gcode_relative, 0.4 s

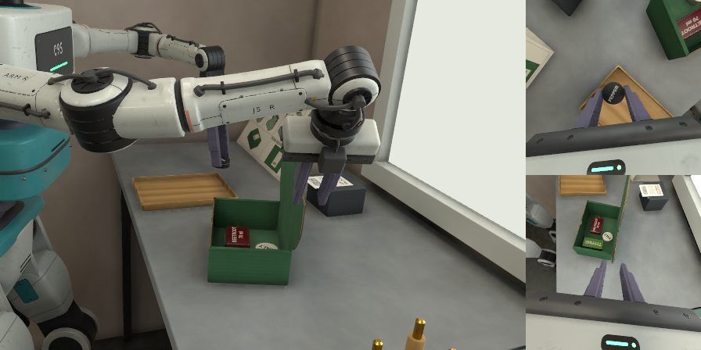R 617 -251 229, -1 56 -83, 100 4 2, 30. L 467 256 107, 16 -6 -99, -36 -93 0, 47. Base. Camera 473 -989 536, 8 93 -35, 99 -6 8

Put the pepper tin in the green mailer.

T2 G91 G1 X48.5 Y-108.3 Z13.7 A-0.2 B-0.1 C9.1 S43.1
